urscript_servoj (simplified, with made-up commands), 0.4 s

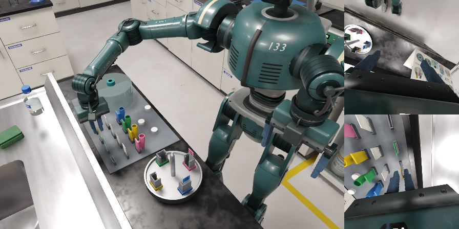R joints 75 57 -86 80 -97 80 -55, 509 -374 82, 0 0 -100, 98 -19 0, 14. L joints -22 126 40 125 125 -82 52, 334 249 325, 0 0 -100, 0 100 0, 110. Torso joints 466. Base. Camera 771 355 797, -49 -55 -67, -73 68 -3
right: servoj([1.3136, 0.9866, -1.5094, 1.4026, -1.6854, 1.3946, -0.9628])
right: rq_move(222)
left: servoj([-0.3789, 2.1960, 0.7053, 2.1797, 2.1759, -1.4279, 0.9014])
left: rq_move(0)
set_torso([0.466])
set_base([0.000, 0.000, 0.0000])

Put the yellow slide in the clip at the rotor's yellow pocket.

right: servoj([1.3130, 0.9865, -1.5092, 1.4025, -1.6859, 1.3942, -0.9556])
right: rq_move(250)
